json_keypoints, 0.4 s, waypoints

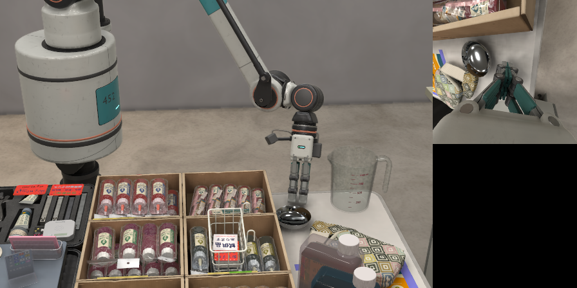R 774 -144 24, 7 -41 -91, -16 89 -42, 0. Camera 1127 -1505 905, -35 82 -46, 92 39 -1
{"arm": {"points": [765.4, -94.7, 132.5, 775.6, -153.3, 27.8, 772.5, -135.4, 19.4]}}

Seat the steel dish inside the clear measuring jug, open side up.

{"arm": {"points": [768.0, -112.7, 155.9, 779.7, -179.4, 55.0, 773.6, -145.3, 39.0]}}
